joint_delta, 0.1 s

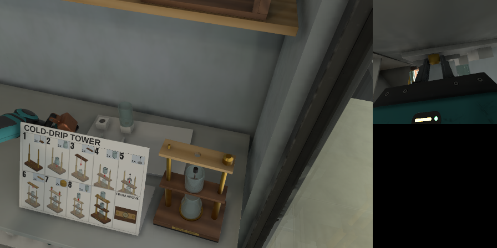R joints -19 9 116 -62 69 119, 716 30 811, 31 -76 -57, 93 37 0, 27. Camera 96 -566 1691, 70 19 -69, 31 -95 5

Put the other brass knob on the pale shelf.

R501492491506508483491
